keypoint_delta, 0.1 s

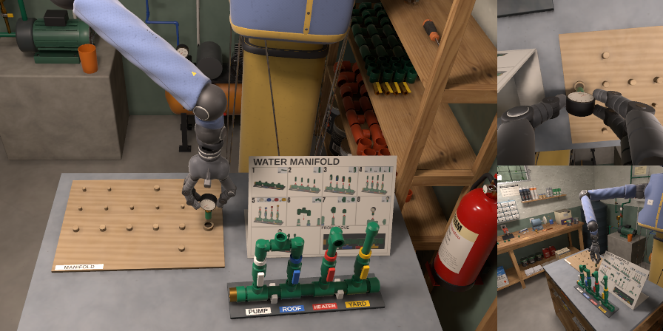R -60 1145 1088, -2 100 0, -100 -2 7, 43, tips 0 -34 176, 15 31 178, -15 32 178. Base. Camera 2092, 3 68 73, 100 -5 0

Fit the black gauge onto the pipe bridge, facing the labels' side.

R500496500484499501514500499t500511497i500492498m500490497 B500500500
